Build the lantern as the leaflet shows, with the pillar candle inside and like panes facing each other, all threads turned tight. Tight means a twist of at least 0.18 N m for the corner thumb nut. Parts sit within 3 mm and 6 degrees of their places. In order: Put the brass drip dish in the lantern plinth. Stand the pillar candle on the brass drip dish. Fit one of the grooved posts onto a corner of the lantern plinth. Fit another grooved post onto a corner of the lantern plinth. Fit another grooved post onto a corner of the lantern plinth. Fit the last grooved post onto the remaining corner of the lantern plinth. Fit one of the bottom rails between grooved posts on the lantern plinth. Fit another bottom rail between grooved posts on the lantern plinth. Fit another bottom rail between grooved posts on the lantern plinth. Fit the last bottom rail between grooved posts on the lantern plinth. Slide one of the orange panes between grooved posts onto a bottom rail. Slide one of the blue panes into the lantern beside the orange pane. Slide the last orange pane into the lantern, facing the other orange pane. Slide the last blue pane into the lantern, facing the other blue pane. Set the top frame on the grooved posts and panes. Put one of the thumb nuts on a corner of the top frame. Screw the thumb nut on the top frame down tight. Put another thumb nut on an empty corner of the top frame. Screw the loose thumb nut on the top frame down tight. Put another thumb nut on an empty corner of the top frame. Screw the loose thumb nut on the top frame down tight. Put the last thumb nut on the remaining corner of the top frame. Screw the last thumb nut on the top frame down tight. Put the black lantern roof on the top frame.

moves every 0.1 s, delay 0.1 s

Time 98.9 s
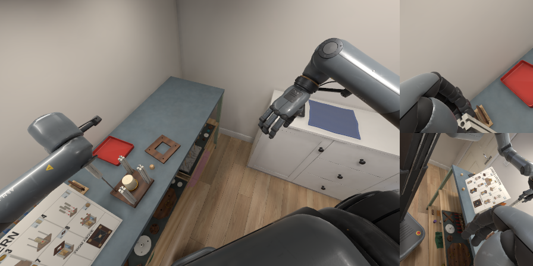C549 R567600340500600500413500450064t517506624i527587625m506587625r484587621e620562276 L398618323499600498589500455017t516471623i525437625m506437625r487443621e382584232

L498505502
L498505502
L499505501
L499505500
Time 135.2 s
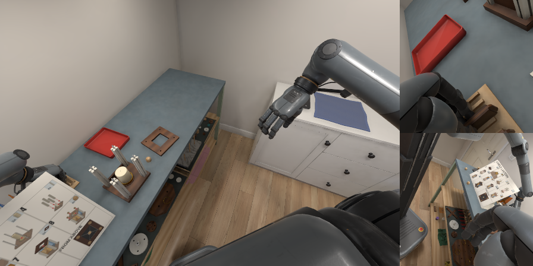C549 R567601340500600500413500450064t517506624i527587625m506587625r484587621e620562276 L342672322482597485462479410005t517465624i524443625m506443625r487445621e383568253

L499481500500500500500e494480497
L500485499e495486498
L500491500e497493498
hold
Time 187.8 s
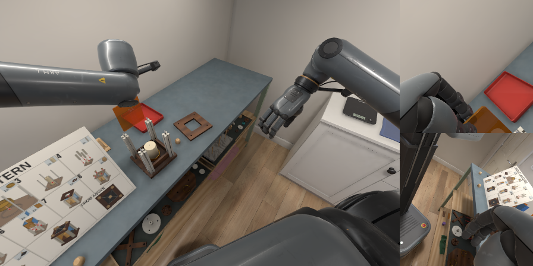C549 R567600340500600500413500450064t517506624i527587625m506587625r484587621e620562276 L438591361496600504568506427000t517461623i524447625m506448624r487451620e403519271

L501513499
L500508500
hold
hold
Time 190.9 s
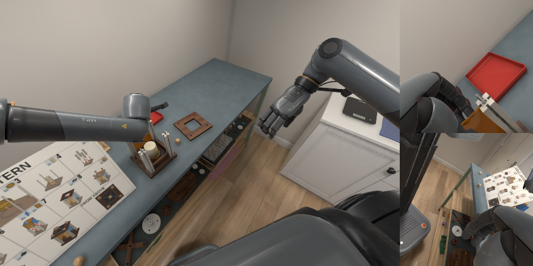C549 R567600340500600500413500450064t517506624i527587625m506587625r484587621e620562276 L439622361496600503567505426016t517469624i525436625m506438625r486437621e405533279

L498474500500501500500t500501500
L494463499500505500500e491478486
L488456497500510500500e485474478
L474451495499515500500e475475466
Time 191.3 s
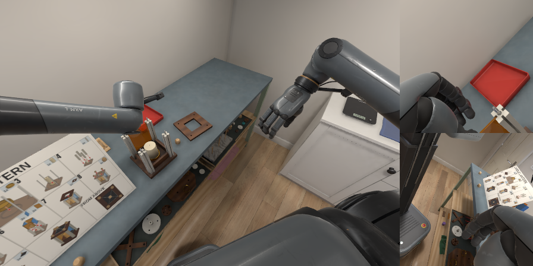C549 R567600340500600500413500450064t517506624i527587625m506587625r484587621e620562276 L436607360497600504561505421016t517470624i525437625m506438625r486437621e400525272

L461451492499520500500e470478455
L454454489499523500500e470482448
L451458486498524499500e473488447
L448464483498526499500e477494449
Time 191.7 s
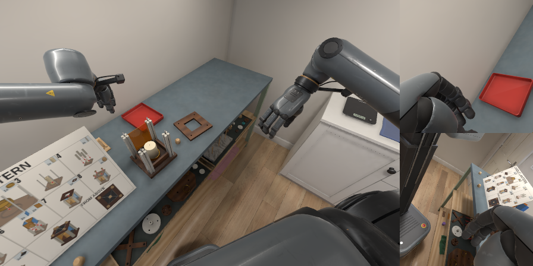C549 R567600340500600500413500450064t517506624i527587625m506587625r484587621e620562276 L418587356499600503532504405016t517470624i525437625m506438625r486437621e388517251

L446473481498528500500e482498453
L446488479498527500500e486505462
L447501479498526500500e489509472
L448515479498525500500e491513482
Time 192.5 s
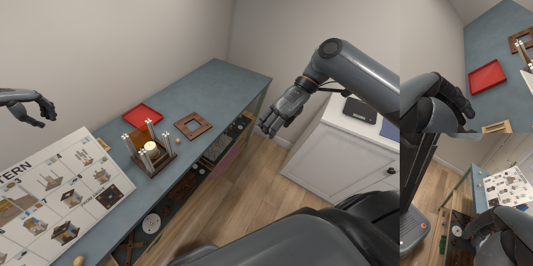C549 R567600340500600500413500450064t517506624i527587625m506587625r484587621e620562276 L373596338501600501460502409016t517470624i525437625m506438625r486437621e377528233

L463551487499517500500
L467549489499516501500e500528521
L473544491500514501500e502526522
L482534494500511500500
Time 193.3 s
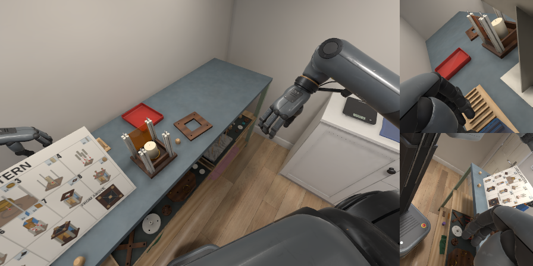C549 R567600340500600500413500450064t517506624i527587625m506587625r484587621e620562276 L355624332500600500432500427016t517470624i525437625m506438625r486437621e378546246

hold
hold
L498510499
L497520498
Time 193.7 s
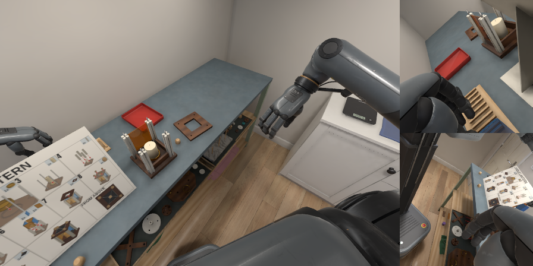C549 R567600340500600500413500450064t517506624i527587625m506587625r484587621e620562276 L355625332500600500432500427016t517470624i525437625m506438625r486437621e378547246

L499522498
L499517499
L500509500
L500503499
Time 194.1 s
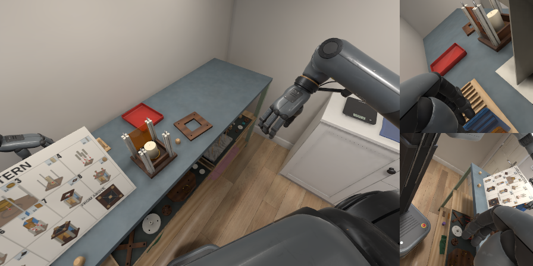C549 R567600340500600500413500450064t517506624i527587625m506587625r484587621e620562276 L354633331500600500432500427016t517470624i525437625m506438625r486437621e379551248

hold
hold
Lt500496500i500502500m500503500r500503500
Lt500494500i500504500m500505500r500505500
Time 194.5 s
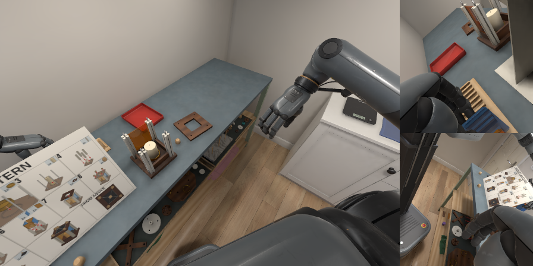C549 R567600340500600500413500450064t517506624i527587625m506587625r484587621e620562276 L354633331500600500432500427015t517469624i525437625m506438625r486437621e378551248

Li500505500m500505500
Lt500494500i500505500m500505500r500505500
Lt500495500i500505500m500505500r500505500
Lt500495500i500505500m500505500r500505500
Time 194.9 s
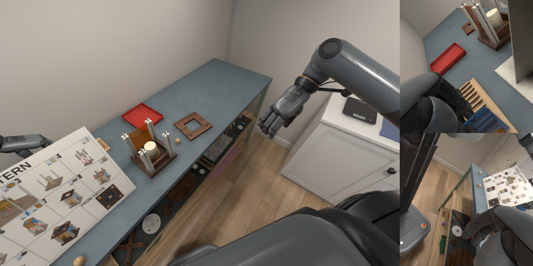C549 R567600340500600500413500450064t517506624i527587625m506587625r484587621e620562276 L354633331500600500432500427004t517463624i524442625m506443625r487443621e378551248

Lt500495500i500505500m500505500r500505500
Lt501493498i500503499m500502499r500505500
L500500500t502481492i499509496m500504497
Lt504470485i499515492m500507495
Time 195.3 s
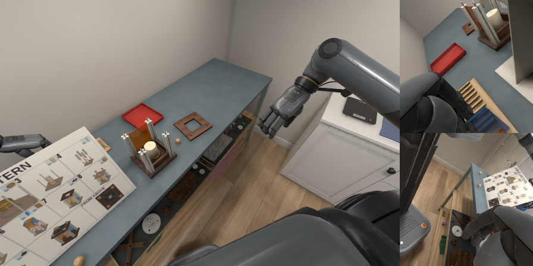C549 R567600340500600500413500450064t517506624i527587625m506587625r484587621e620562276 L354632331500600500432500427000t517461625i524445625m506446625r487448621e378551248

Lt504468484i499517492m500509495r500506497
L500498500i499518491m500510495
L500488500
L501475501i499518492e498484497
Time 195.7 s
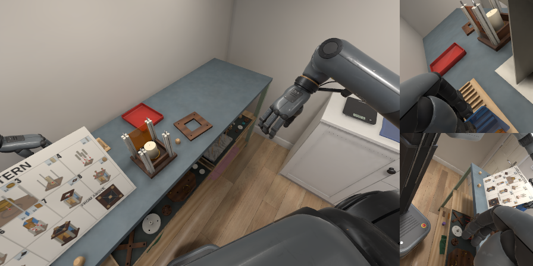C549 R567600340500600500413500450064t517506624i527587625m506587625r484587621e620562276 L354631331500600500432500427000t517459623i524445624m506447624r487449621e378550247

L510464508
L521459517
L532462526
L541468532e507482510
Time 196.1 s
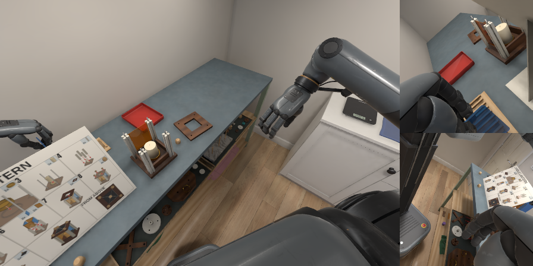C549 R567600340500600500413500450064t517506624i527587625m506587625r484587621e620562276 L360616337500600500432500427000t517459623i524445625m506447624r487450621e378543246

L546472534e509483515
L548474533e510485516
L549475530e510487516
L551476528e512486516
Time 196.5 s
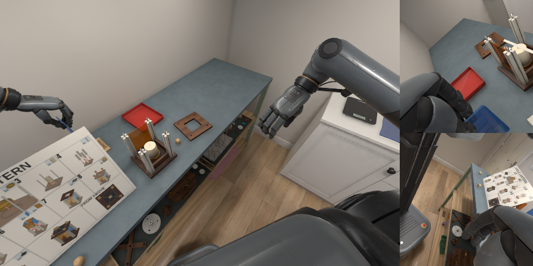C549 R567600340500600500413500450064t517506624i527587625m506587625r484587621e620562276 L381604351500600500432500427000t517459623i524445625m506447624r487450621e382536252

L553477524501501500500
L556478521502502499500
L557480515502502499500e511486510
L559482509502502499500e511483508
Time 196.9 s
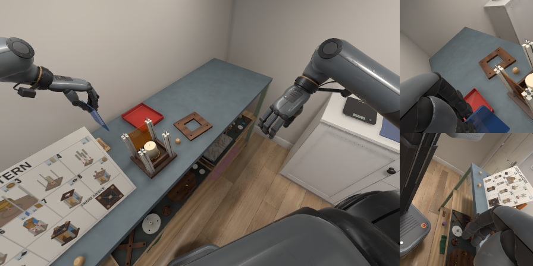C549 R567600340500600500413500450064t517506624i527587625m506587625r484587621e620562276 L405594362501600501431502428000t517459623i524445625m506447624r487450621e387531259

L561484502502502499500e509484505
L561487496502502498500e508485503
L561491492502503498500e509485504
L560494491e511485506
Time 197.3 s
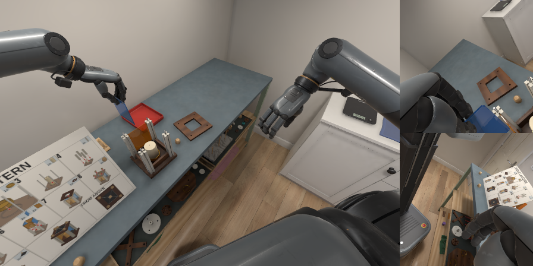C549 R567600340500600500413500450064t517506624i527587625m506587625r484587621e620562276 L432588362503600504429505430000t517459623i524445625m506447624r487450621e391523262

L554497492501501499500e513485507
L546500493501501499500e514487508
L533501495e512490507
L521502497e508494505
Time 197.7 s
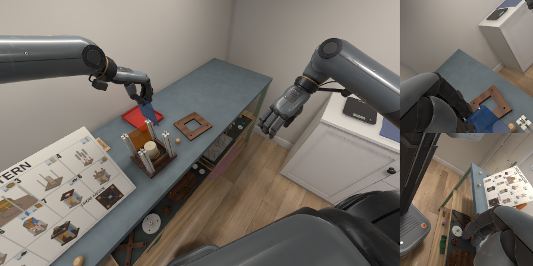C549 R567600340500600500413500450064t517506624i527587625m506587625r484587621e620562276 L454587359504600505427506432000t517459623i524445625m506447624r487450621e397517264

L510501498e504498503
Le501499501
hold
hold
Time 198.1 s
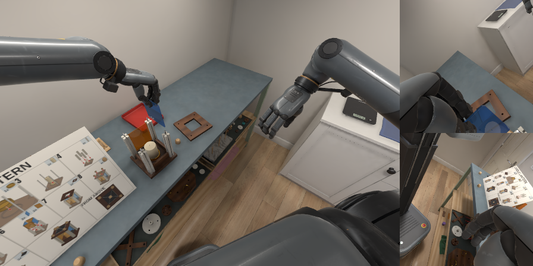C549 R567600340500600500413500450064t517506624i527587625m506587625r484587621e620562276 L459588359505600505427507432000t517459623i524445625m506447624r487450621e399515266

L498506498500501500500
L497511496500502500500
L497513496
L497512497500501500500
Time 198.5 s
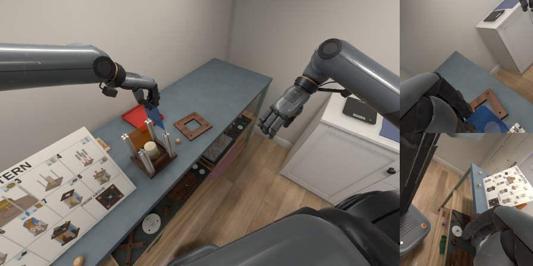C549 R567600340500600500413500450064t517506624i527587625m506587625r484587621e620562276 L458592357505600505426507433000t517459623i524445625m506447624r487450621e398517266

L498509498
L500507499
Lt505469484i498519491m500508496r500504498
hold
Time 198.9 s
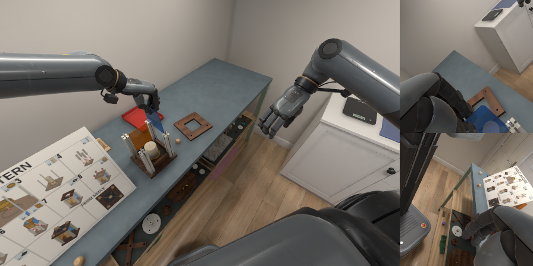C549 R567600340500600500413500450064t517506624i527587625m506587625r484587621e620562276 L457595357505600505426507433000t517459623i524445625m506447624r487450621e397518266

hold
L501507501499500501500
L502516503497500501500e508504510
L503521503496500502500
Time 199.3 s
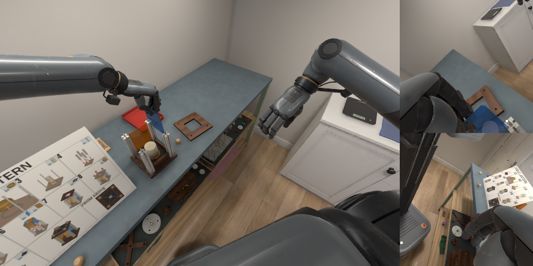C549 R567600340500600500413500450064t517506624i527587625m506587625r484587621e620562276 L458597357504600503426505433000t517459623i524445625m506447624r487450621e398519267

L503522503497500502500
L501527502
L500531500
L500532499
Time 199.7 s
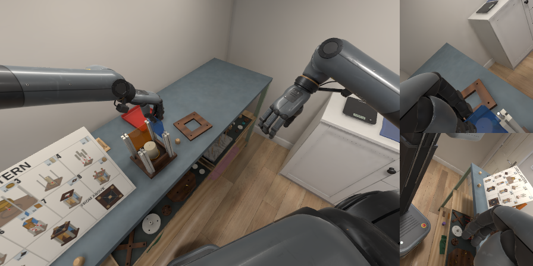C549 R567600340500600500413500450064t517506624i527587625m506587625r484587621e620562276 L458610358502600499425501433000t517459623i524445625m506447624r487449621e401524273

L500531499e505511509
L501525500
L501518500
L500509499
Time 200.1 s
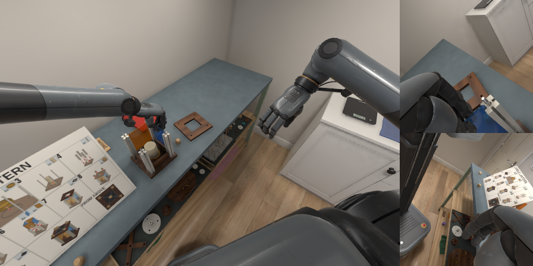C549 R567600340500600500413500450064t517506624i527587625m506587625r484587621e620562276 L458621358502600500425501433000t517459623i524445625m506447624r487450621e403528275

L500502499
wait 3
Lt504477490i499515494m500506497r500503499
Lt501492497i500505498m500502499r500501500
Lt500501500i500499500m500499500r500499500
Lt500501500i500499500m500499500r500499500
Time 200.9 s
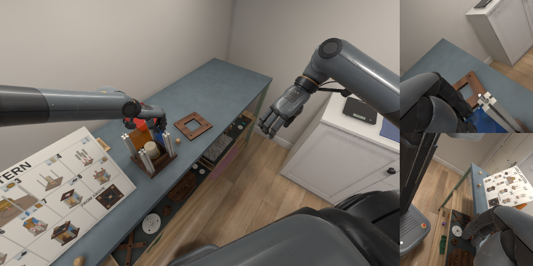C549 R567600340500600500413500450064t517506624i527587625m506587625r484587621e620562276 L458622358502600500426501433000t517460624i524444625m506447624r487449621e403529276

Lt500501500i500498500m500498500r500498500
Lt500501500i500498500m500497500r500497500
Lt500506500i501494500m500494500r499492500
L500500500t500508500i501493500m500493500r499492499
Li500496500r499491500
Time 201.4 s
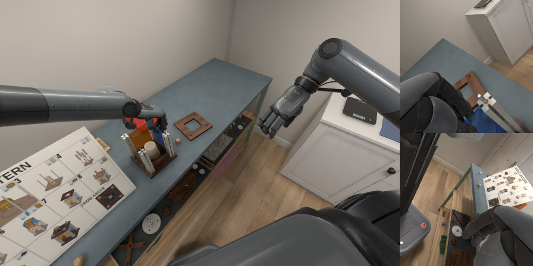C549 R567600340500600500413500450064t517506624i527587625m506587625r484587621e620562276 L458622358502600500426501433008t517464624i525440625m506442624r487444621e403529276

Lt500503500
Lt500501500
hold
L500498500
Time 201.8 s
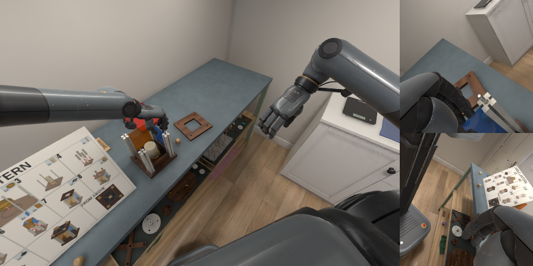C549 R567600340500600500413500450064t517506624i527587625m506587625r484587621e620562276 L458622358502600500426501433016t517469624i525437625m506437624r486437621e403529276

L500488500
L498477500
L492467500
L484461501e490487485
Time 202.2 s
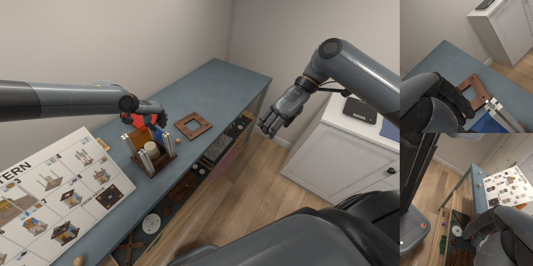C549 R567600340500600500413500450064t517506624i527587625m506587625r484587621e620562276 L458615358502600500426501433016t517469624i525437625m506437624r486437621e402527274

L470459501e485490481
L457460501e481496478
L449465499e480500477
L446469497e482501478
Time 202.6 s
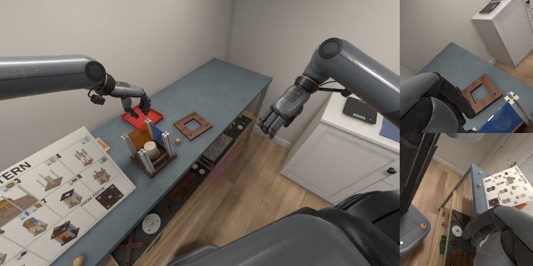C549 R567600340500600500413500450064t517506624i527587625m506587625r484587621e620562276 L443597359502600500426502433016t517469624i525437625m506437624r486437621e395523266

L443474495e484502480
L441479493e486503481
L441485491499499500500e488504482
L440491488e489506484
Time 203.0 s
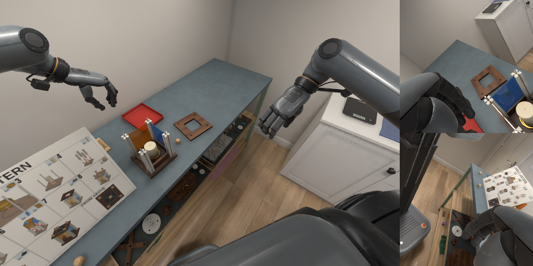C549 R567600340500600500413500450064t517506624i527587625m506587625r484587621e620562276 L414586355502600500426502433016t517469624i525437625m506437624r486437621e386524255

L439497486499499501500e490507484
L440502483500498501500e490507485
L442507480500498500500e490509485
L443511478499498500500e492509487
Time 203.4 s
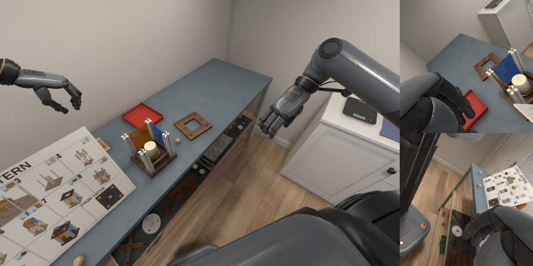C549 R567600340500600500413500450064t517506624i527587625m506587625r484587621e620562276 L391586349502600500427501431016t517469624i525437625m506437624r486437621e383526249

L446516476499498501500e493509489
L448520475500498501500e493510489
L451525473500498500500e493512490
L454529472500498500500
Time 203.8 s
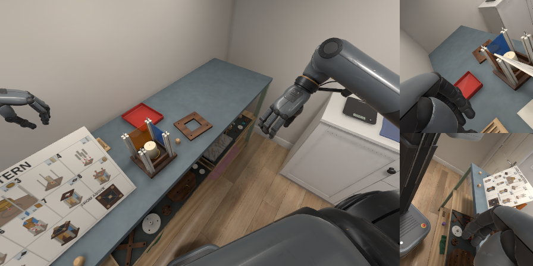C549 R567600340500600500413500450064t517506624i527587625m506587625r484587621e620562276 L367594338501600500429501429016t517469624i525437625m506437624r486437621e379531244

L461538474500498501500
L469544477500498501500
L480545484500498500500
L489542491e501515506
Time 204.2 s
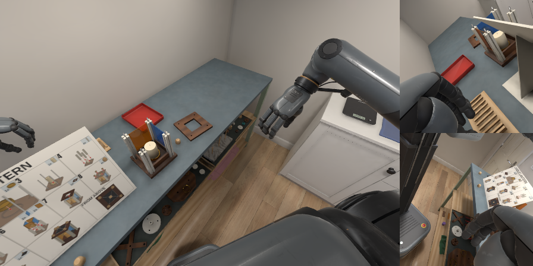C549 R567600340500600500413500450064t517506624i527587625m506587625r484587621e620562276 L351614326501600500432501427016t517469624i525437625m506437624r486437621e377541241

L496532496e501512507
L499520499e501511501
L500510499
L500503500
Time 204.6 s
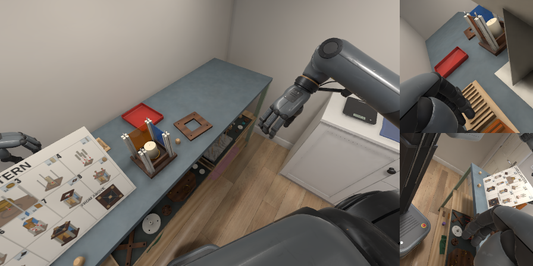C549 R567600340500600500413500450064t517506624i527587625m506587625r484587621e620562276 L349624325501600500432500427016t517469624i525437625m506437624r486437621e377546242

L500500500500499501500
hold
L500499500500500500500
hold
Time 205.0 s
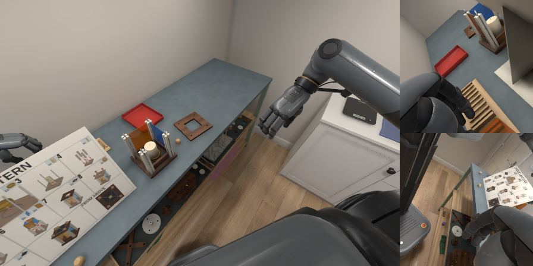C549 R567600340500600500413500450064t517506624i527587625m506587625r484587621e620562276 L349624325500600500432500426016t517469624i525437625m506437624r486437621e376546242

hold
L499510498
L498519496
L498521497
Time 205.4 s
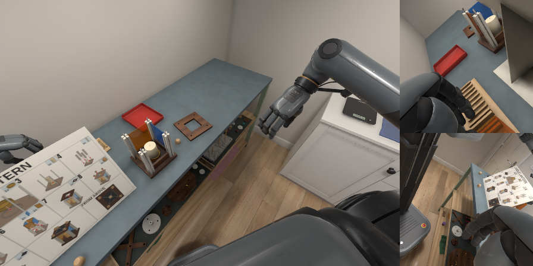C549 R567600340500600500413500450064t517506624i527587625m506587625r484587621e620562276 L349627325500600500432500426016t517469624i525437625m506437624r486437621e376547243

L499518499e500513501
L501511499e500509499
L500503499e499503498
hold
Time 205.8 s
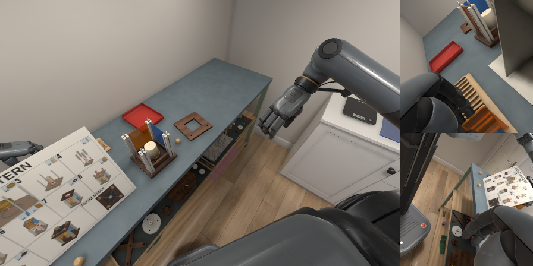C549 R567600340500600500413500450064t517506624i527587625m506587625r484587621e620562276 L349633324500600500432500427016t517469624i525437625m506437624r486437621e377552243

hold
hold
hold
Lt500494500i499506500m500505500r500505500
hold
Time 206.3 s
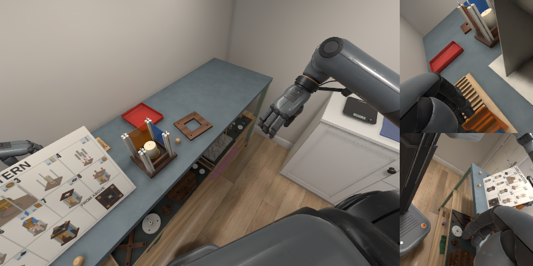C549 R567600340500600500413500450064t517506624i527587625m506587625r484587621e620562276 L349632324500600500432500426016t517469624i525437625m506437624r486437621e377551243

Lt500494500i499506500m500505500r500505500
Lt500495500i499506500m500505500r500505500
Lt500495500i499506500m500505500r500505500
Lt500495500m500505500r500505500
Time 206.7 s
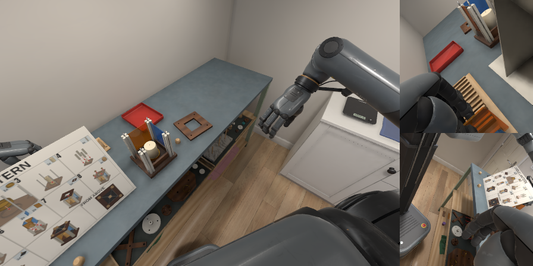C549 R567600340500600500413500450064t517506624i527587625m506587625r484587621e620562276 L349632324500600500432500426001t517462624i524445626m506445625r487444621e377551243

Lt501494498i500505498m500501499r501507500
Lt502482493i499511495m500503498
Lt504471486i499517492m500506496
Lt504469484i498519491m500507496r500506497
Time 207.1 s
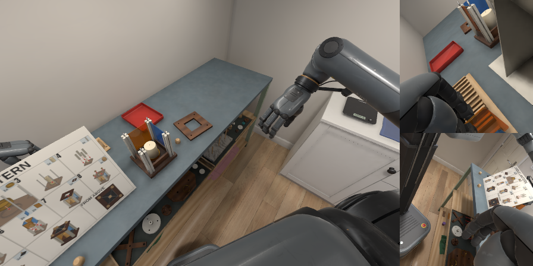C549 R567600340500600500413500450064t517506624i527587625m506587625r484587621e620562276 L349632324500600500432500426000t517460624i524446625m506446624r487449622e377551243

Lt505469485i498520491m500508496
L500500500
hold
hold
L500488500
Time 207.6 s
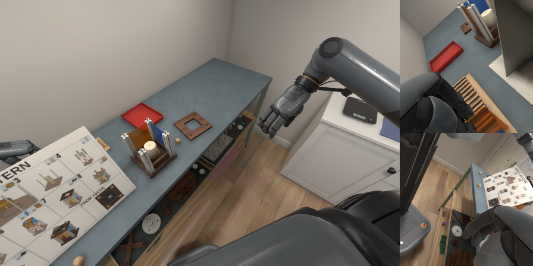C549 R567600340500600500413500450064t517506624i527587625m506587625r484587621e620562276 L349632324500600500432500427000t517460623i524446625m506447624r487449621e377551243

L500474500
L501459500500501500500
L504449501500502500500
L509442503500506500500e500475495
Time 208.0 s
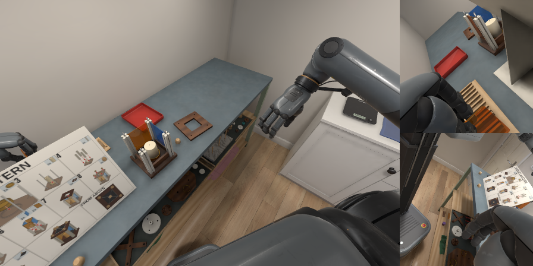C549 R567600340500600500413500450064t517506624i527587625m506587625r484587621e620562276 L350616324500600500431500427000t517460623i524446625m506447624r487450621e376544239

L513439503500510500500e502475499
L517439504500512500500e503478501
L521442505499513499500
L526443506500514499500
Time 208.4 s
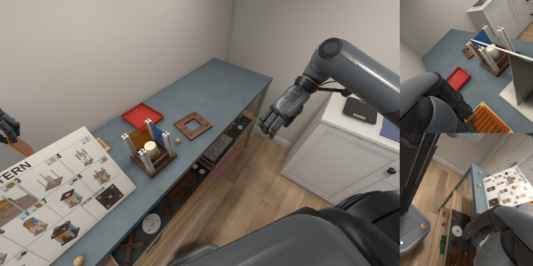C549 R567600340500600500413500450064t517506624i527587625m506587625r484587621e620562276 L356593326500600501421501438000t517460623i524446625m506447624r487450621e376536238

L531445506500515499500
L535448506500517499500
L540452507500518499500e509484515
L546459508500519499500i498521490m500507497e510484516
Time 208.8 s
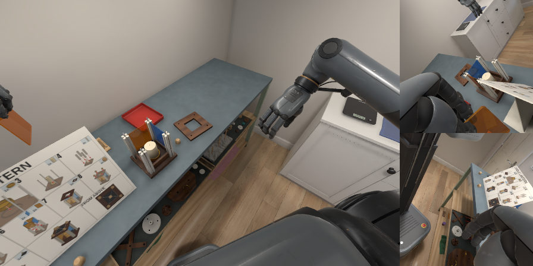C549 R567600340500600500413500450064t517506624i527587625m506587625r484587621e620562276 L372567329502600501407502462000t517460623i524446625m506447624r487450621e380528243

L551465508500520499500e510488518
L556474508500522499500e511491519
L560484508500523499500e512493520
L561495508500523499500
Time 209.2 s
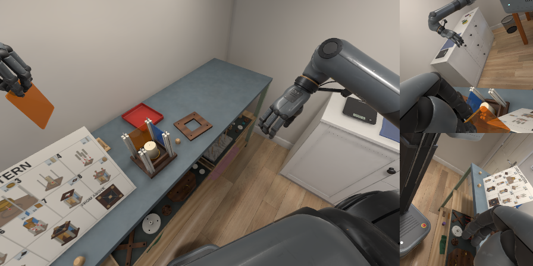C549 R567600340500600500413500450064t517506624i527587625m506587625r484587621e620562276 L397555333503600501400503495000t517460623i524446625m506447624r487450621e385523251

L561504507500522498500
L560514507500521498500e512504524
L558522506500521499500e514505525
L555528505500520499500e515509526
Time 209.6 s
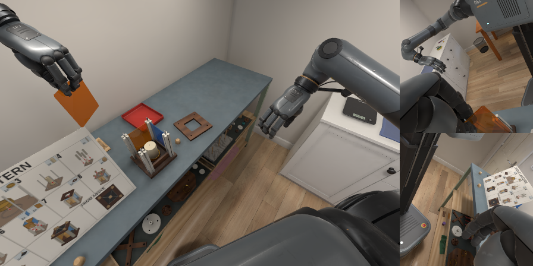C549 R567600340500600500413500450064t517506624i527587625m506587625r484587621e620562276 L420559335504600500403504524000t517460623i524446625m506447624r487450621e389524258

L553532505500519498500e517512528
L550536505500519498500e519515528
L547539504500519499500e521517527
L540537503500518499500e522517525
